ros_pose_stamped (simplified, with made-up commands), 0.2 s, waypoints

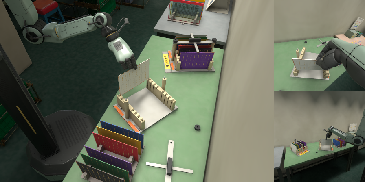R 462 -370 234, 33 -12 -94, -19 -98 6, 0, tips 19 50 147, 23 63 148, 9 54 76, -14 51 67. Base. Camera 64 -1045 901, 36 58 -73, 85 -53 -1
pose: {position: {x: 0.4622, y: -0.3700, z: 0.2341}, orientation: {x: 0.980, y: -0.088, z: 0.171, w: 0.044}}
gripper: {position: 0.0000}
thumb: {thumb_x: 0.0187, thumb_y: 0.0503, thumb_z: 0.1469}
index: {index_x: 0.0231, index_y: 0.0632, index_z: 0.1481}
middle: {middle_x: 0.0086, middle_y: 0.0538, middle_z: 0.0763}
ring: {ring_x: -0.0140, ring_y: 0.0514, ring_z: 0.0670}
base: {forward: 0.0000, left: 0.0000, turn_left: 0.000}

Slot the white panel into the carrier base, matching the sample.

pose: {position: {x: 0.4639, y: -0.3656, z: 0.2330}, orientation: {x: 0.978, y: -0.110, z: 0.170, w: 0.047}}
gripper: {position: 0.0004}
thumb: {thumb_x: 0.0293, thumb_y: 0.0844, thumb_z: 0.1288}
index: {index_x: 0.0293, index_y: 0.0318, index_z: 0.1295}
middle: {middle_x: 0.0086, middle_y: 0.0538, middle_z: 0.0761}
ring: {ring_x: -0.0141, ring_y: 0.0505, ring_z: 0.0677}
